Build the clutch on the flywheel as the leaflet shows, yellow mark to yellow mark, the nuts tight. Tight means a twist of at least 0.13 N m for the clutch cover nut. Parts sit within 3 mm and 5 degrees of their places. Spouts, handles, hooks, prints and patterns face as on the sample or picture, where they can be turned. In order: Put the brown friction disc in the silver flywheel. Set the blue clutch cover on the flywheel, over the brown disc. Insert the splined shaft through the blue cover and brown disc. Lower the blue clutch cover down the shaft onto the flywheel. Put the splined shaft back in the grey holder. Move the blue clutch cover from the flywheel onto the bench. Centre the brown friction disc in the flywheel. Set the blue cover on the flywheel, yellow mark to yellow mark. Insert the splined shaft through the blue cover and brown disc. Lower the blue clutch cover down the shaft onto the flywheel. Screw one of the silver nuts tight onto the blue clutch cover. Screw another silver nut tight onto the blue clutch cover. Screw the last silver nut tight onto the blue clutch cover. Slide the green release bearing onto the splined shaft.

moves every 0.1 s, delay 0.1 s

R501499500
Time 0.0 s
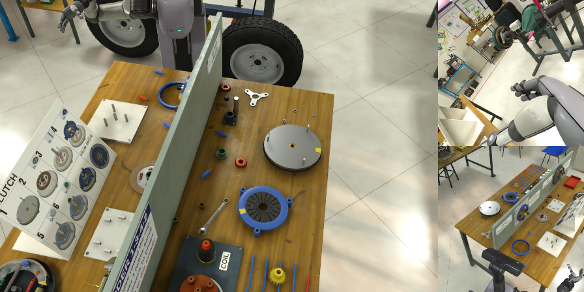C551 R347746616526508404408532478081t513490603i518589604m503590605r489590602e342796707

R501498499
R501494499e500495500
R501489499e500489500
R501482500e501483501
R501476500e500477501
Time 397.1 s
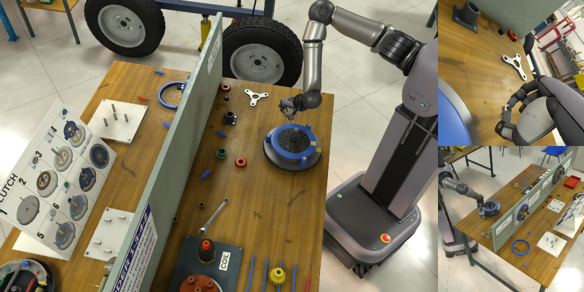C551 R564794534497600503442496582004t515526590i516548591m506538553r492535548e589698563

R489443473500483500500
R487450464500483500500t500506498r500501499e510475497
R484458456501483500500e503479485
R487470458501486500500
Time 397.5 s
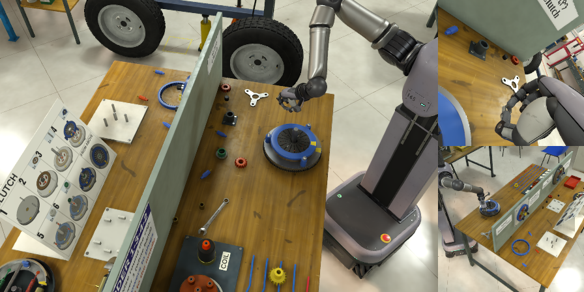C551 R560779525497600503430496571004t515526590i516548591m506538553r492536547e592689563

R491482471
R497492485
hold
R501499499499499500500
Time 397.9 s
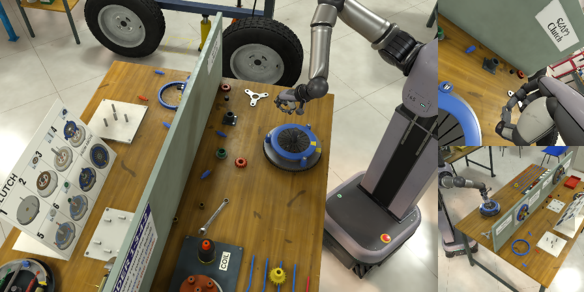C551 R558775518497600503425495566004t515527590i516548591m506538553r492536547e592687559

hold
hold
B501499499
B508496491
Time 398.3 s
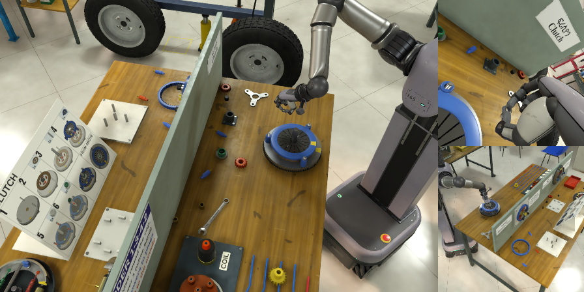C551 R558775518497600503424496565004t515527590i516548591m506538553r492536547e592687559

B518491479
B525488471
B522490475
B511495488
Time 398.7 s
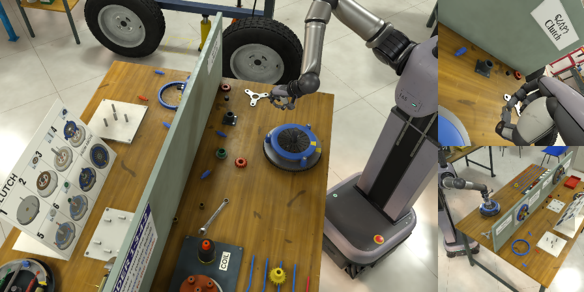C551 R548776525497600503429496570004t515527590i516548591m506538553r492536547e586687564

hold
hold
hold
hold
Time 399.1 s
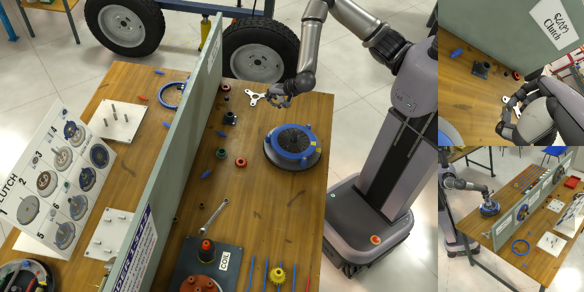C551 R549775525496600503429496570004t515527590i516548591m506538553r492536547e586687564

hold
hold
hold
R500499493500492500500
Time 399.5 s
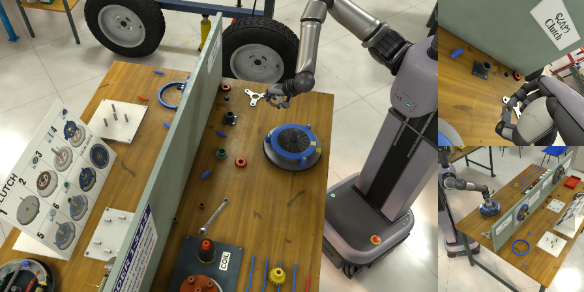C551 R549775525497600503429496570004t515527590i516548591m506538553r492536547e586687564

R497500487500484500500
R495501482500478500500
R495502480500476500500
R495503480500475500500
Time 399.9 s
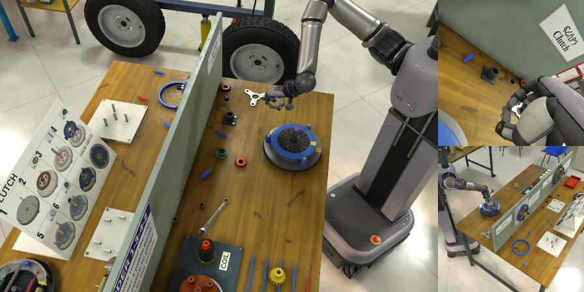C551 R547776520496600502415496553004t515527590i516548591m506538553r492536547e586686564

R496504480500475500500
R496504480500474500500
R497505480500474500500
R497506480500474500500
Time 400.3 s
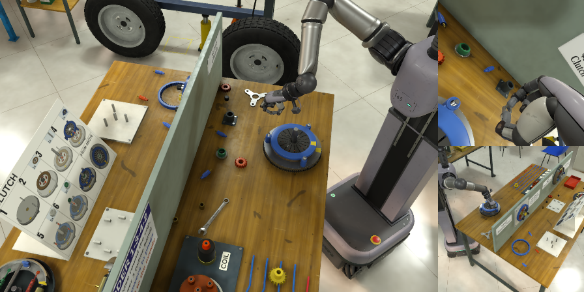C551 R546777514496600501405496530004t515527590i516548591m506538553r492536547e586687564

R498507480500475500500
R498508480500475501500e497507502
R498509481500475501500
R498510482499475501500
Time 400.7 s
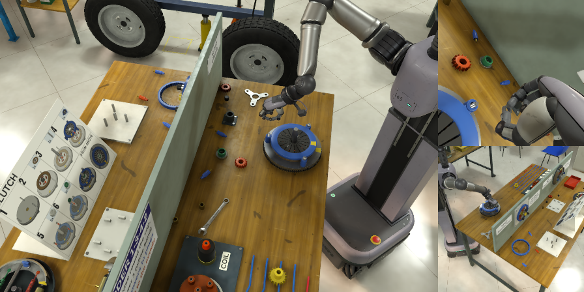C551 R545780508496600500400496503004t515527590i516548591m506538553r492536547e585688563

R499512484500475500500
R499514485500474500500
R500514487500476501500
R500511491500482501500
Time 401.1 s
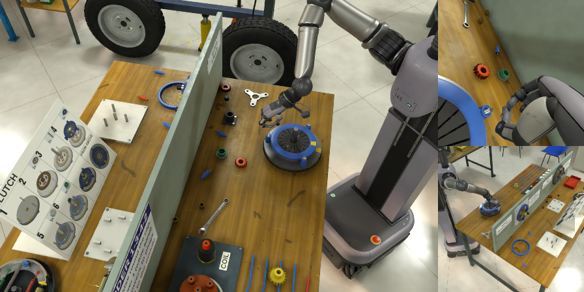C551 R544784503496600499403496475004t515527590i516548591m506538553r492536547e584690563

hold
hold
hold
hold
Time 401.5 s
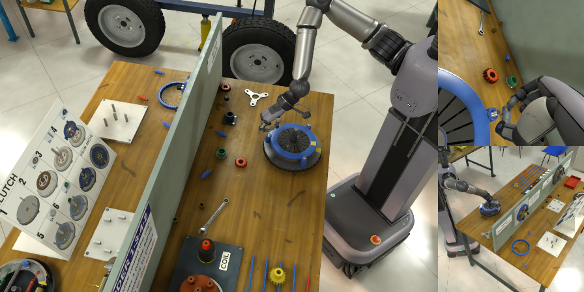C551 R544786502495600499406495467004t515527590i516548591m506538553r492536547e583691564

R501503498
R501507498
R501509498
R501508499
R501507499
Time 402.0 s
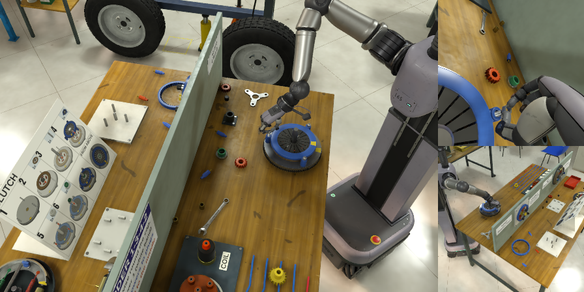C551 R544788502495600499406495467004t515527590i516548591m506538553r492536547e582693563

R501507500
R501507500
R501507500500501500500
R501505499500506500500
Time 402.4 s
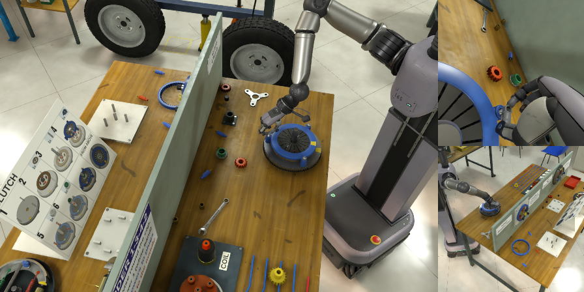C551 R544791502495600499406495467003t514527590i516548591m506538553r492536547e581695562

R501502499500515500500e495505493
R501500499500533500500t501507497i501494498
R502499500500550500500
R502499500500561500500
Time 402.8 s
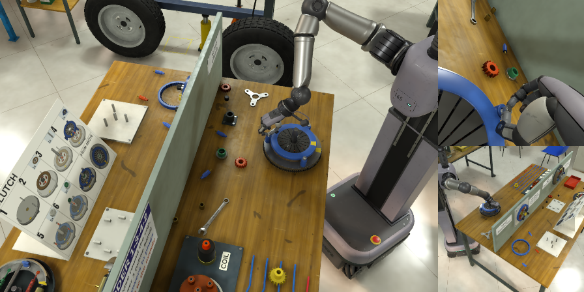C551 R544791502495600500400495503003t514527590i516547592m506538553r492536547e579696557

R503499500500567500500
R503499499500569500500
R503499499500570500500
R503499499500570500500
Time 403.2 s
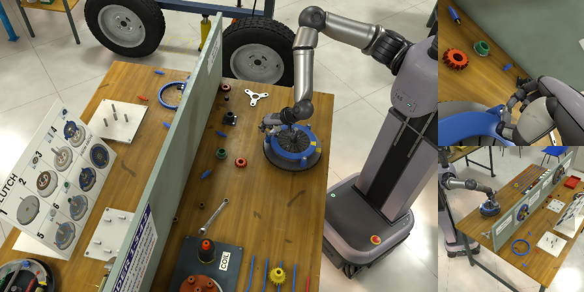C551 R544791503496600503422495563003t514526590i516547592m506538553r492536547e575699542

R503499498500569500500
R503499498500569500500
R503499497500570499500
R503499497500570499500
